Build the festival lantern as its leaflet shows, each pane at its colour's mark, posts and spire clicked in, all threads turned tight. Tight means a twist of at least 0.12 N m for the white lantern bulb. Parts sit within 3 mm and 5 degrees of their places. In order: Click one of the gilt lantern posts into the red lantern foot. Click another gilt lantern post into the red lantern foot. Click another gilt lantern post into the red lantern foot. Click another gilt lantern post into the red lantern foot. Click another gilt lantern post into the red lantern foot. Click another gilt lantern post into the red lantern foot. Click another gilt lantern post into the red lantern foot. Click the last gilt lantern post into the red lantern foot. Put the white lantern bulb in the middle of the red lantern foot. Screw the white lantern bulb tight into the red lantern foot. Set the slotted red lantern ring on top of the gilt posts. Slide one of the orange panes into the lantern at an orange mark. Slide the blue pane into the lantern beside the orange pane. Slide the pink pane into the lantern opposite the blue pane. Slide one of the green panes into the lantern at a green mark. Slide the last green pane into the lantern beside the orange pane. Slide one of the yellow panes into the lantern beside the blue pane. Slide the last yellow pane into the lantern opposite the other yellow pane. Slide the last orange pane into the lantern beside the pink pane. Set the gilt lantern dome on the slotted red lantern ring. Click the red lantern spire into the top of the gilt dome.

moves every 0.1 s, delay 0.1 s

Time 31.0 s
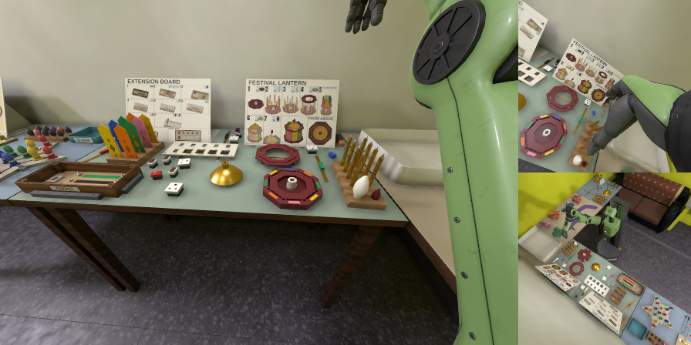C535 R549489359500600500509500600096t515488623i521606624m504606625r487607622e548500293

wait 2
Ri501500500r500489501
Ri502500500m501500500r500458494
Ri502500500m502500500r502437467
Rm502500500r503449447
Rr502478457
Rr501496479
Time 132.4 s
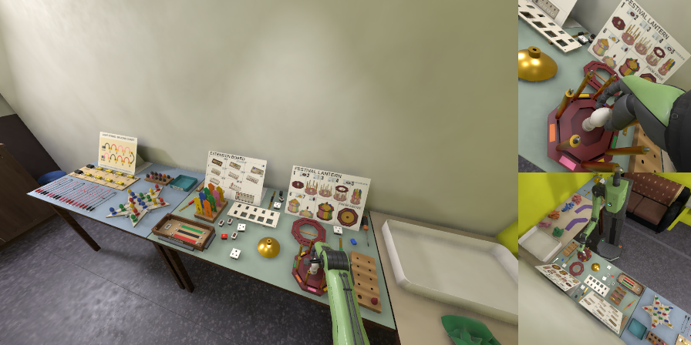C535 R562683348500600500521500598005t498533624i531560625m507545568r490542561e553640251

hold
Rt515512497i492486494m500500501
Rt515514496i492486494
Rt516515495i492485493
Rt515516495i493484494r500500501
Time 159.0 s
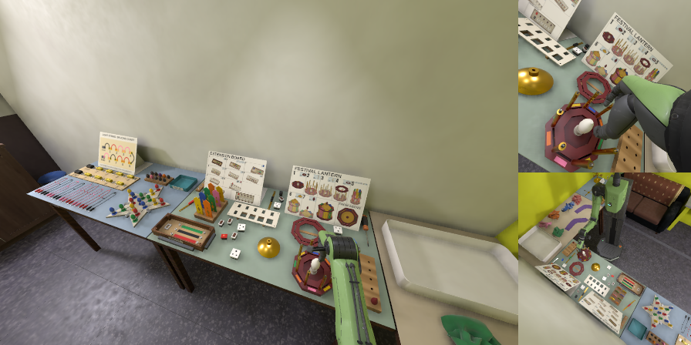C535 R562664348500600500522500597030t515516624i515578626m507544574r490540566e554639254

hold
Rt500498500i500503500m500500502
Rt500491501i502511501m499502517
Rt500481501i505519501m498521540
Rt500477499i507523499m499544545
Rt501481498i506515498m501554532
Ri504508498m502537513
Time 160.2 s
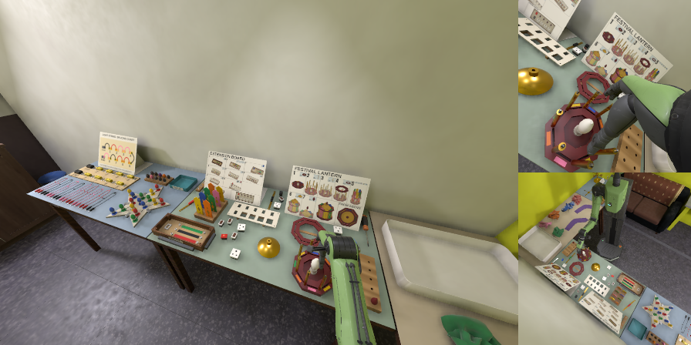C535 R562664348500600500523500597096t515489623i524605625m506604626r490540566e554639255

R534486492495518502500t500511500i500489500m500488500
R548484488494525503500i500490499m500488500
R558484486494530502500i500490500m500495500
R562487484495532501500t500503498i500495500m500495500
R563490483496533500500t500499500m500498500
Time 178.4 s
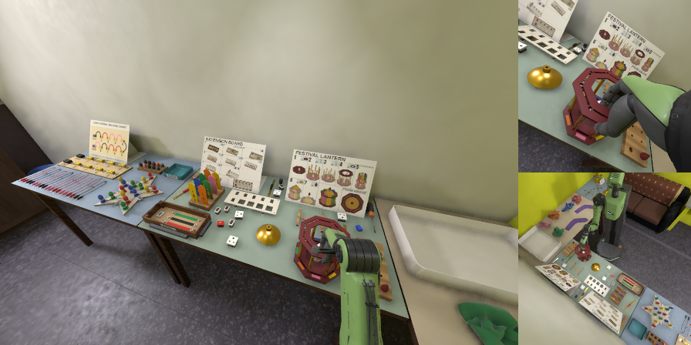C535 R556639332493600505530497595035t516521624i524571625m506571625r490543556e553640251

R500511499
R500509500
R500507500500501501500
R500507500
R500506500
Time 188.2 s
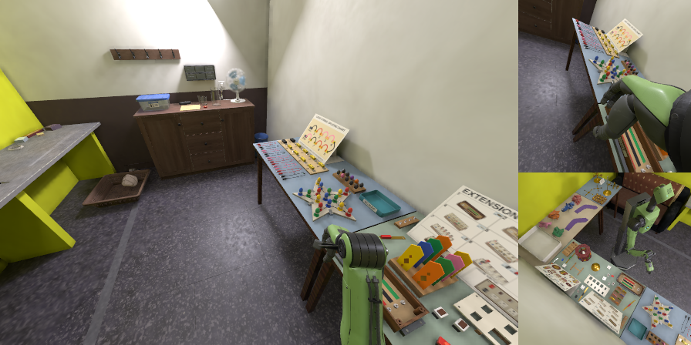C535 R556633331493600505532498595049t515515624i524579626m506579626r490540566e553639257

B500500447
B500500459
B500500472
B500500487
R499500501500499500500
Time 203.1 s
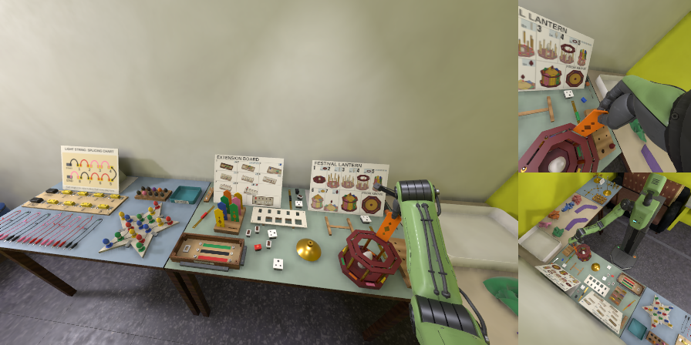C535 R627625361508600505579491561000t516539624i524553626m507553625r490543556e591611278

R502507500
R501510500
R500510500500501501500
R500510499
R500510500
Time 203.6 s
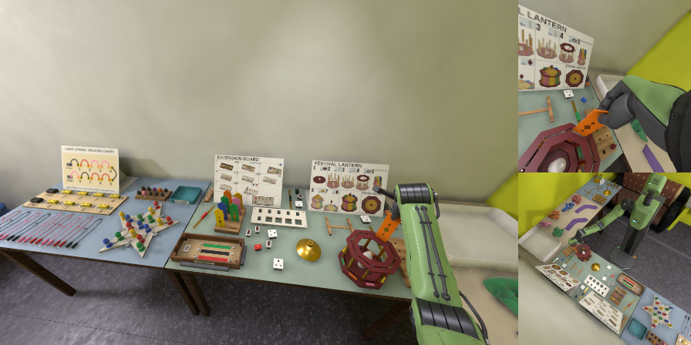C535 R628627361508600506579490560000t515539624i524553626m507553625r490543556e592612278

hold
hold
R500505500i498492497
R499500500
R499496501
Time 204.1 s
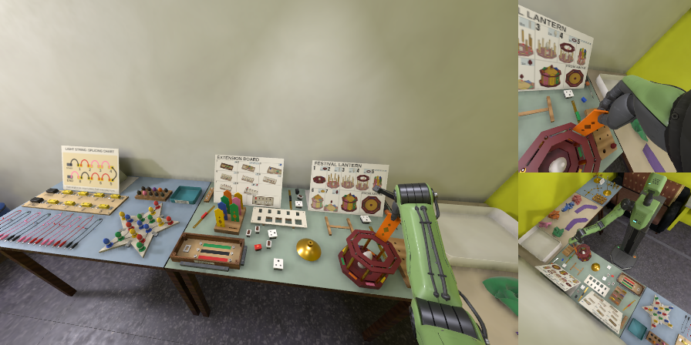C535 R628627361508600505579491560000t515539624i524553626m507553625r490543556e592612278

R499493501
R499493500500499499500
hold
R500499499500500500500
R501500500
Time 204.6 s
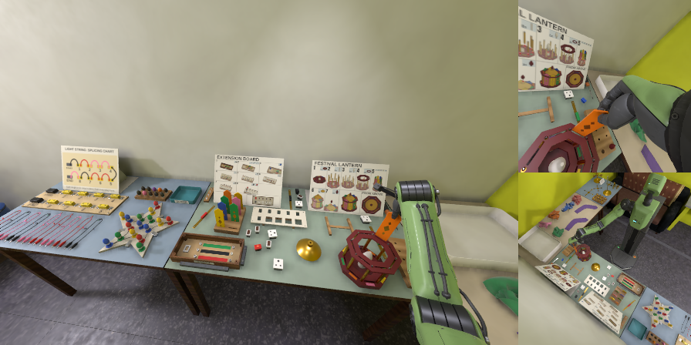C535 R627625361508600505579491561000t515539624i524553626m507553625r490543556e591611278

hold
hold
R500499499499500500500
hold
R501503500499500500500
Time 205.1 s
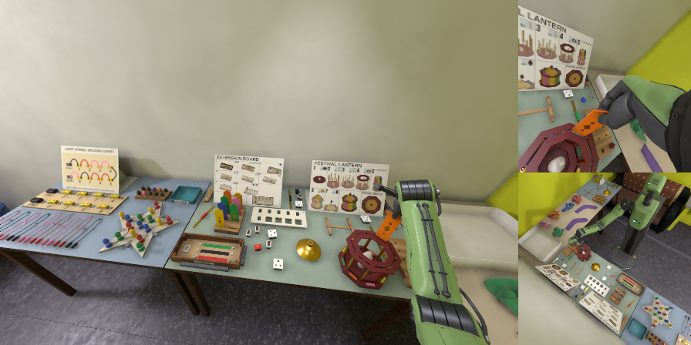C535 R627625361508600504579492561000t515539624i524553626m507553625r490543556e591611278

R501506501
R501508500
R500508500
R500508500500500500500
R500507500
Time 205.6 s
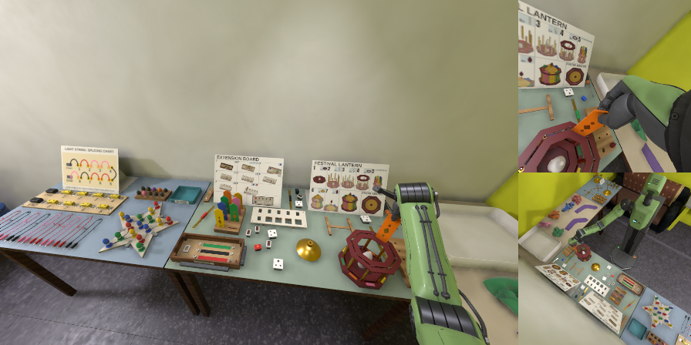C535 R628628361507600503579492561000t515539624i524553626m507553625r490543556e591612277

R500505500
hold
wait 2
R499501500
R499507500e500507500
R500515500e500516501
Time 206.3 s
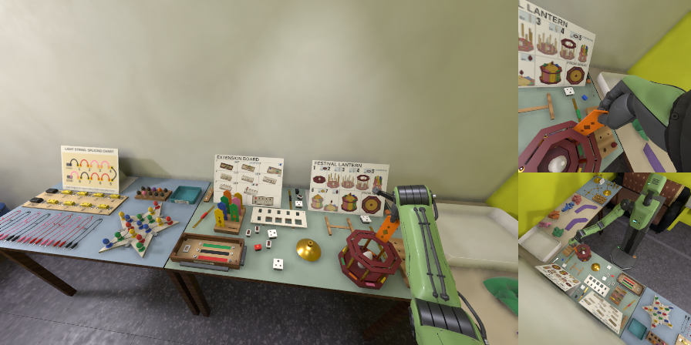C535 R628630361507600503579492561000t515539624i524553626m507553625r490543556e591612277

R500523500e500523500
R500528501e499524499
R500527500e499523499
R499523500e500522500
R500520500e500522500
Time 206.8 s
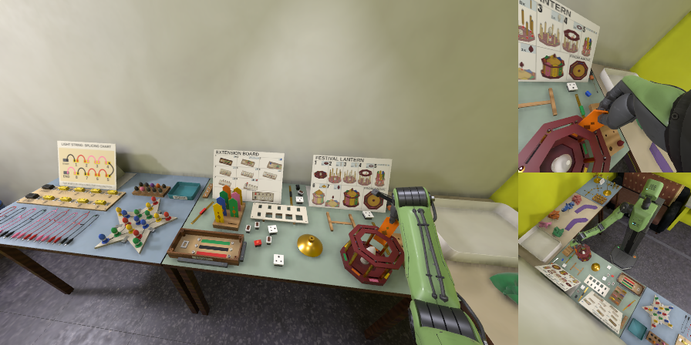C535 R628632361507600503579492561000t515539624i524553626m507553625r490543556e591613276

R500521500e500522501
R500522500e500522500
R500520500e500521501
R499515500e501519502
hold
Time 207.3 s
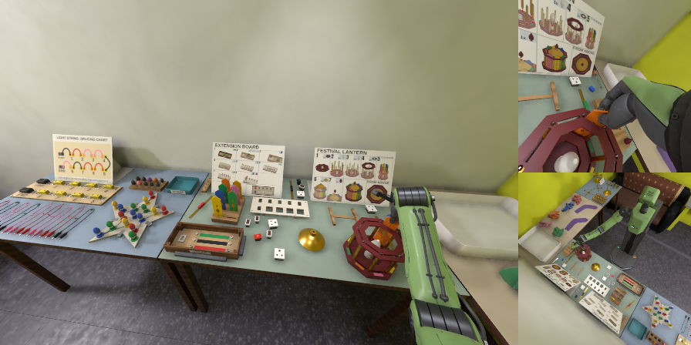C535 R628631361507600503579492561000t515539624i524553626m507553625r490543556e591613276

hold
hold
hold
R500501500
R500501500
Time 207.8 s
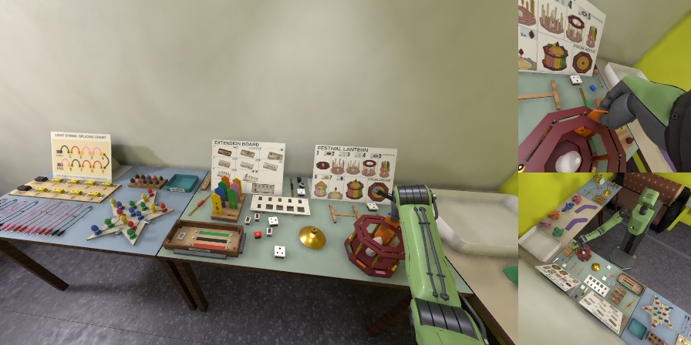C535 R628629361507600503579492561000t515539624i524553626m507553625r490543556e591612277

R500505500e500505500
R500510500t503514495e500511500
R500514500e500514501
R500510500e500510501
hold
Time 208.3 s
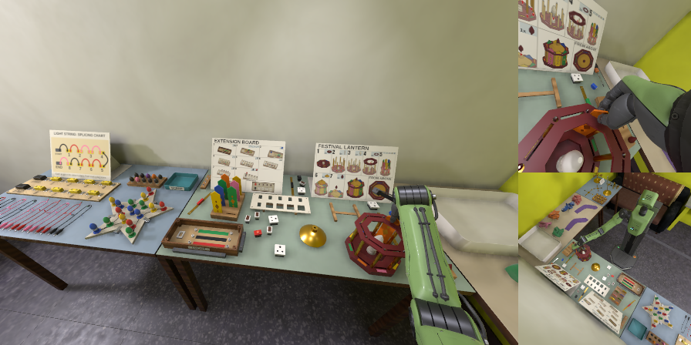C535 R628630361507600503579492561000t516539624i524553626m507553625r490543556e591612277

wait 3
Rt502511496i499494498m499495498
Rt501504499i500498499m500498499
Rt500499500i500501500m500501500
Rt500498500i500502500m500502500
Rt500496500i500503500m500503500
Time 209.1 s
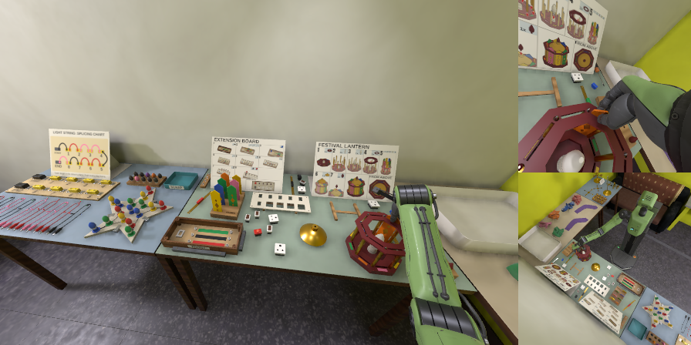C535 R628629361507600504579492561001t516539624i525554626m507555625r490543556e591612277

Rt500495500i500504500m500504500
Rt500493501i499506500m500505500r500498504
Rt499492501i499504500r500499505
Rt499491501r500500507
Rt499492501r500499506
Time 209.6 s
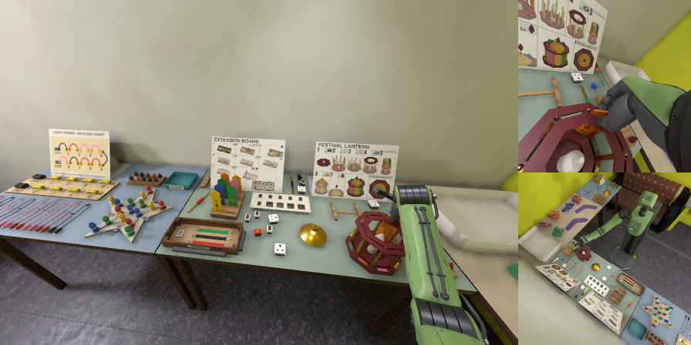C535 R628629361507600503579492561010t516535623i524560626m507560625r490541559e591612277

R500501500t499492501r500499505
R500495500t499493502m499500500
R500486500t499493502i500501500m499501500
R499474502500501500500t500499501
R497467504501502502500t501505500m500501500
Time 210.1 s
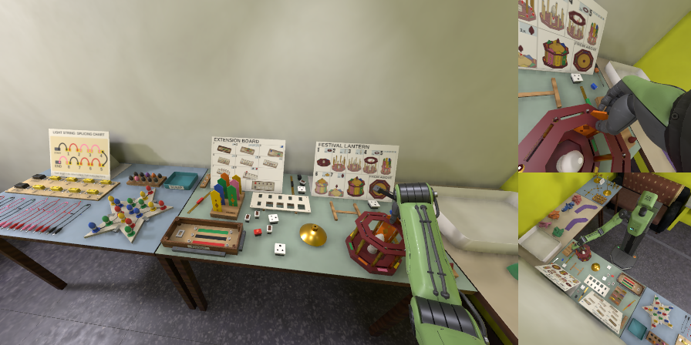C535 R628627361507600503579492561021t514526625i524561626m506561625r490541565e591611278

R494468510502503504500t501506499
R492475515503504506500
R492484515503504506500
R493490511503503505500t500501500
R496495505
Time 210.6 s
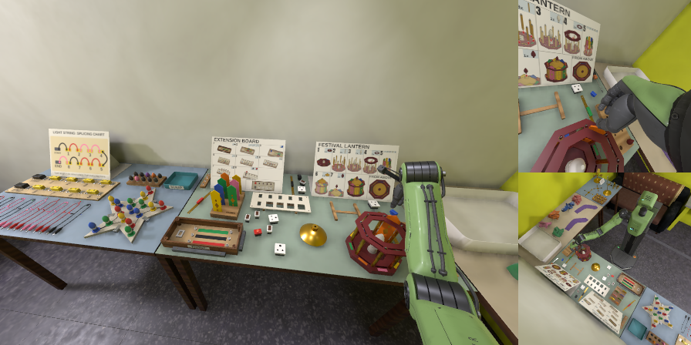C535 R625613366500600507583496556016t515531624i524562626m506562625r490541565e590603286

hold
hold
hold
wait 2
R501500500
hold
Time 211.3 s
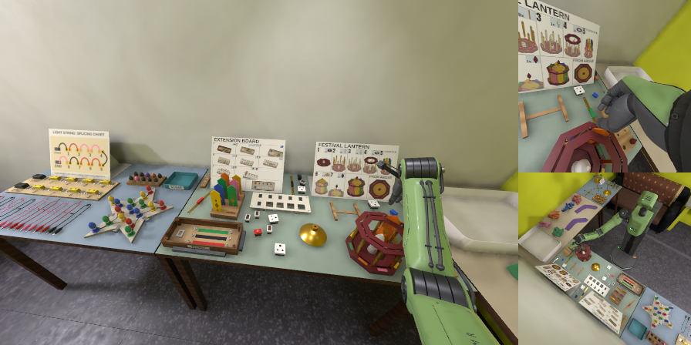C535 R624612367498600508583497555015t515532625i524562626m506562625r490541565e589602288

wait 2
B500500502
B500500509
B500500520
R499500501 B500500533
B500500543
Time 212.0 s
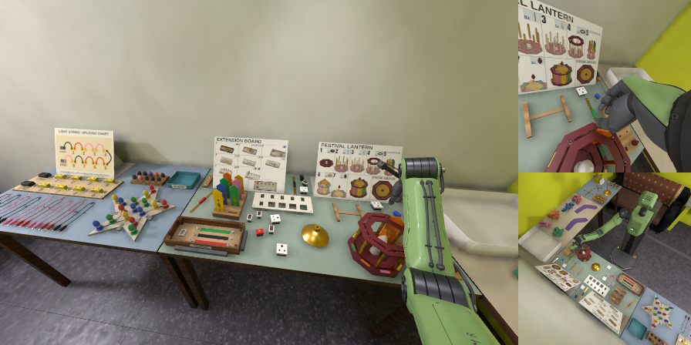C535 R624612368498600508583497555015t515532625i524562626m506562625r490541565e589602288

R498500501 B500500553
B500500561
R499500500 B500500569
B500500574
B500500579
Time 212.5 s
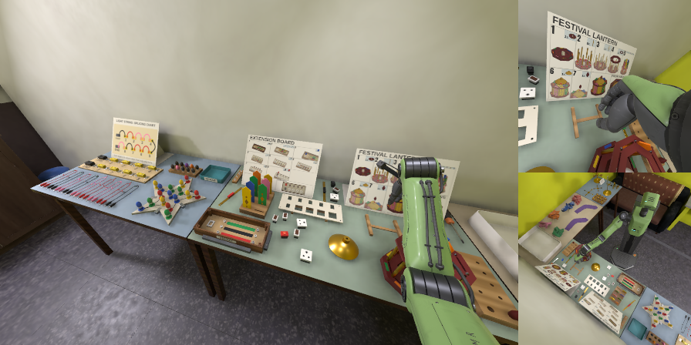C535 R624612368498600508583497555015t515532625i524562626m506562625r490541565e589602288

R499500500 B500500583
B500500584
B500500584
B500500583
B500500580
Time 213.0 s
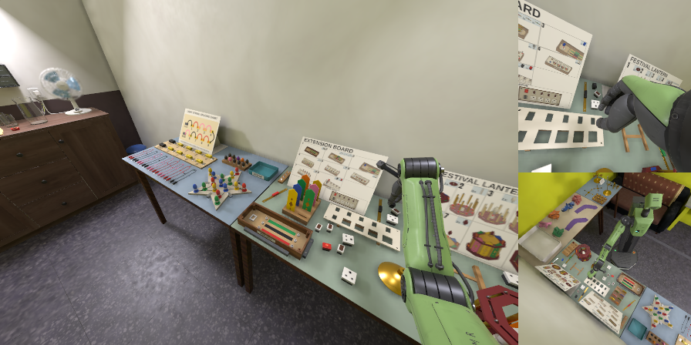C535 R623612368498600508583497555015t515532625i524562626m506562625r490541565e589602288

B500500576
B500500570
B500500562
B500500553
B500500543
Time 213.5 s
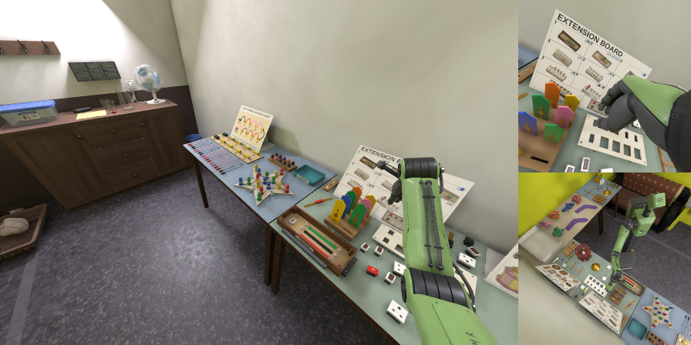C535 R624612368498600508583497555015t515532625i524562626m506562625r490541565e589602288

R501499499 B500500533
B500500523
B500500512
R501500500
hold
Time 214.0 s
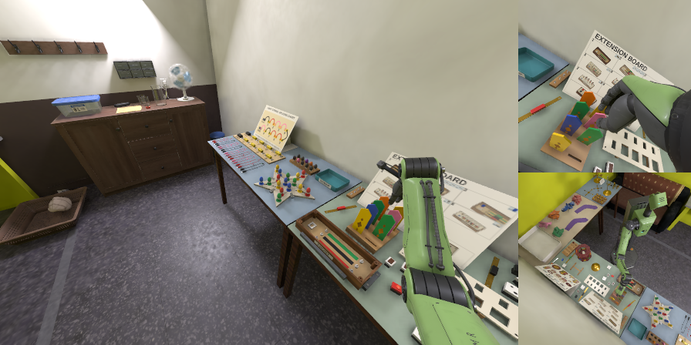C535 R624612367498600508583497555015t515532625i524562626m506562625r490541565e590602288

hold
hold
R496504505501501502500
R493509509502502503500
R489514514503502505500
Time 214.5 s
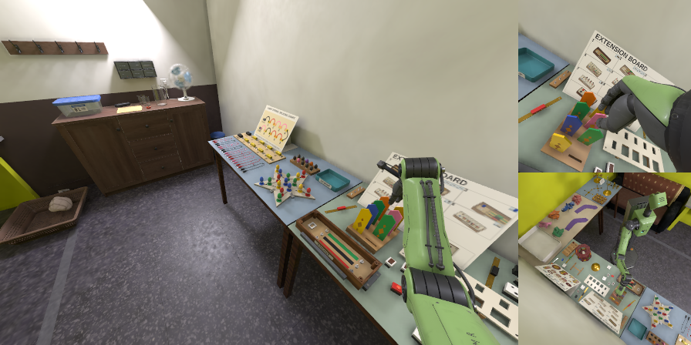C535 R624613368497600509584498555015t515532625i524562626m506562625r490541565e589602288

R487516516503502506500
R488514514502502505500
R492509509502502503500
R496504505501501502500
R498501502
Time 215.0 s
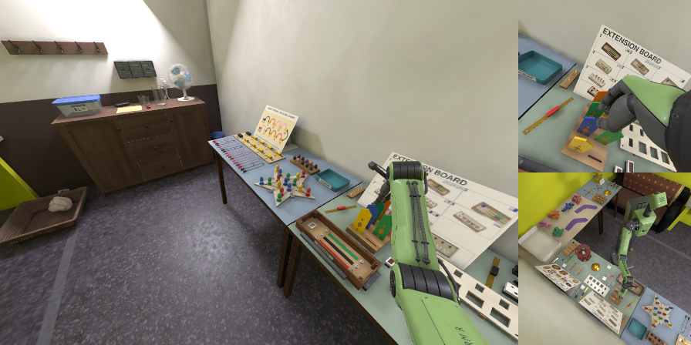C535 R618619375490599513586502552015t515532625i524562626m506562625r490541565e585603290

hold
R499500500
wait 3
R499500501
hold
R500499500
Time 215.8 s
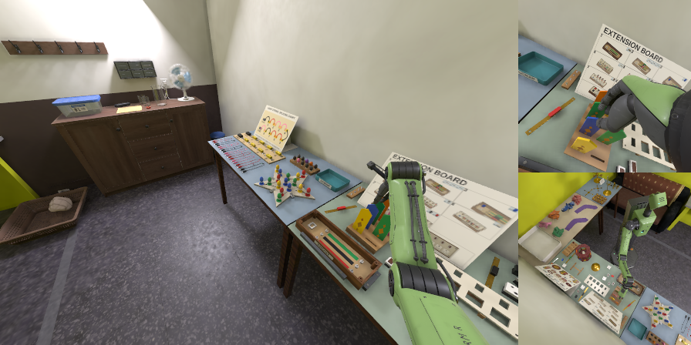C535 R617620375489598513586503551015t515532625i524562626m506562625r490541565e584603291

hold
hold
R500507500501501500500
R500514499t500501500m500499500
R499520499
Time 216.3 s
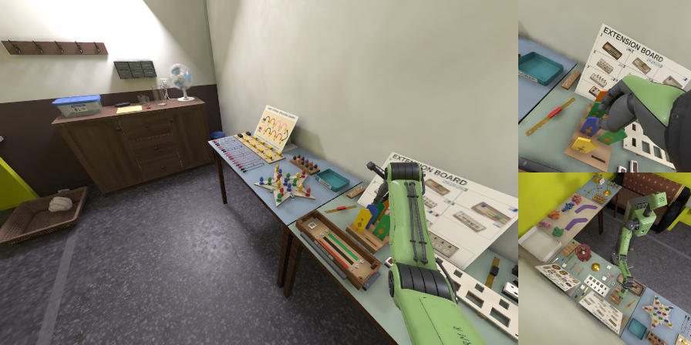C535 R618621375489598514586503551015t515532625i524562626m506562625r490541565e585603291

R499519500i500499500
R499516500
R500512500t500504500i500494500m500496500
R500507500t500505500i500494500m500495500
R500504500t500505500i500493500m500495500
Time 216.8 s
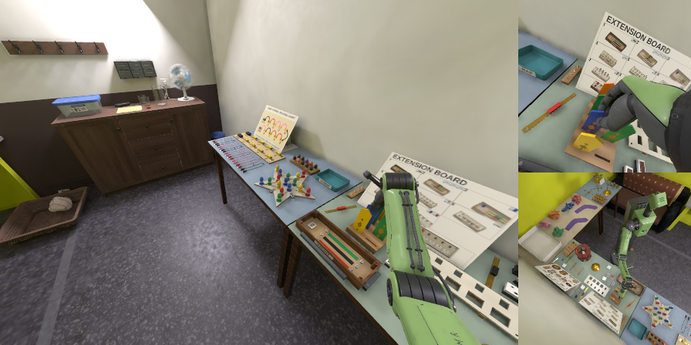C535 R617629375489598514586503551010t515534625i524559626m506559625r490541565e584607288

Rt500505500i500493499m500495500
Rt500505500m500495500
Rt500501499i500497499m500497500
Rt500507497i499496498m500498498
Rt501514495i498493498m500496497r500500497
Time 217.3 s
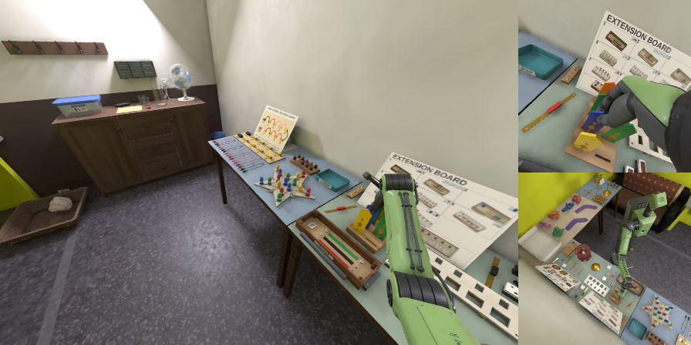C535 R617630375489598514586503551002t515537625i524553626m506554626r490541565e584607288

Rt502518493i498492497m499495496
Rr500500497
Rt502516494i497491496m499494497r500500497
R499499500
Rr500500497
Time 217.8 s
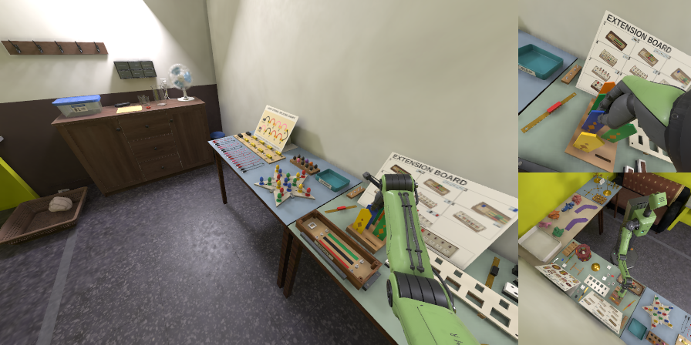C535 R617630375489598514586503551000t515539624i524553626m506554625r490541561e584607288

hold
Rr500501497
hold
hold
R500491501r500501498
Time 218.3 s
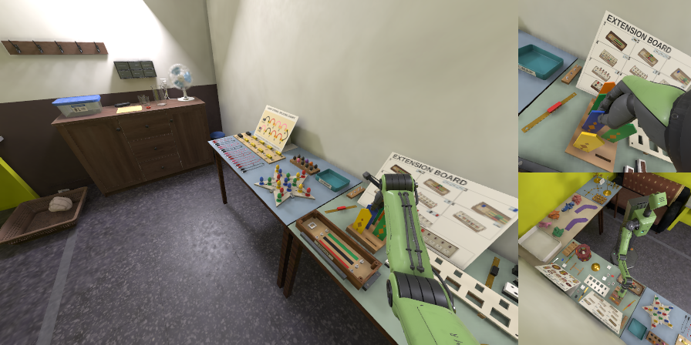C535 R617630375489598514586503551000t515539624i523553626m506554625r490542557e584607288

R500481501
R499469500501500499500
R497463498502499498500
R497458498
R499457498500499499500
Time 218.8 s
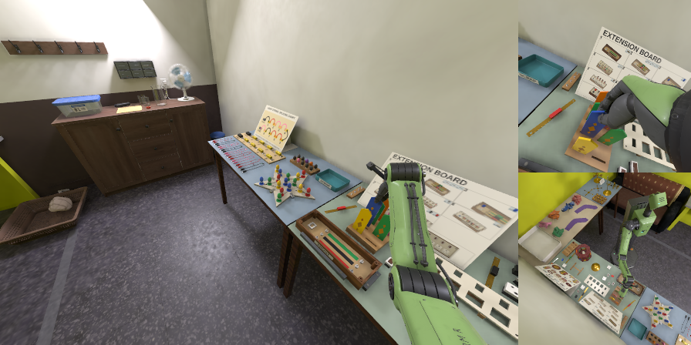C535 R617617375490598516586500552000t515539624i523553626m506554625r490543556e585604290

R500465499500499500500
R500477500
R499489500
hold
R500499500
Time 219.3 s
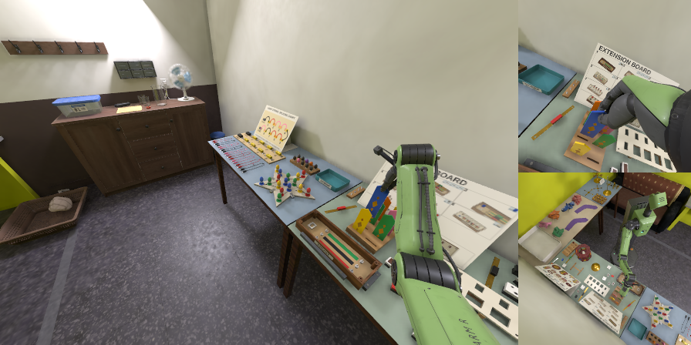C535 R617604375490598516585500552000t515539624i523553626m506554625r490543556e586598294

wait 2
R500496500e500496500
R500488500e500488500
R499479500e500480500
R499473499e500475501
R499472499e500475501
